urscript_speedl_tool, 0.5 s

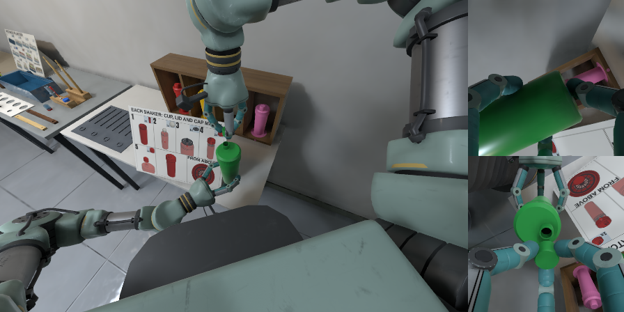R -16 272 295, 1 100 0, -16 0 99, 20, tips 0 -17 145, 16 9 145, -16 9 146. L -10 470 280, 80 1 60, 1 100 -3, 56, tips 0 32 145, 32 -18 146, -34 -21 146. Base. Head -15 52. Camera 1438, 0 79 61, 100 0 0

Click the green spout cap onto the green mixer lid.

speedl(in_tool([0.021, -0.013, 0.039, -0.04, -0.06, 0.00]), a=5) # right
rq_move(245) # right
set_thumb([0.000, 0.000, 0.000]) # right
set_index([0.000, 0.000, 0.000]) # right
set_middle([0.000, 0.000, 0.000]) # right
speedl(in_tool([0.000, 0.000, 0.001, 0.00, 0.00, 0.00]), a=5) # left
rq_move(181) # left
set_thumb([0.000, -0.003, 0.000]) # left
set_index([0.000, 0.000, 0.000]) # left
set_middle([0.000, 0.000, 0.000]) # left
set_base([0.000, 0.000, 0.000])
set_head([0.00, 0.00])
